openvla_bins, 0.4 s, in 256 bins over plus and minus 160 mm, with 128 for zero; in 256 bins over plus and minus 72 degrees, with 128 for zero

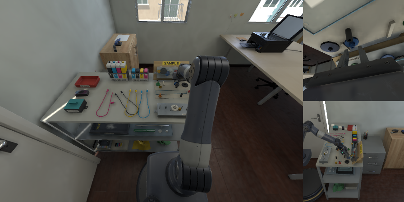R 221 -173 865, 6 12 99, -99 -8 7, 31. Base. Head 0 50. Camera 594, 0 -64 -77

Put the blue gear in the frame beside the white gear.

128 131 132 128 128 128 72 128 128 128 128 128
